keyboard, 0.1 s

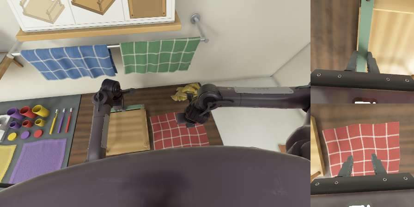R 148 623 254, -4 97 26, 99 1 13, 44. L -192 674 354, 5 100 0, 14 0 -99, 21. Base. Head -8 60. Camera 1556, 0 87 50, 100 0 0

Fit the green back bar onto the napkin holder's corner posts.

L> f2 x5
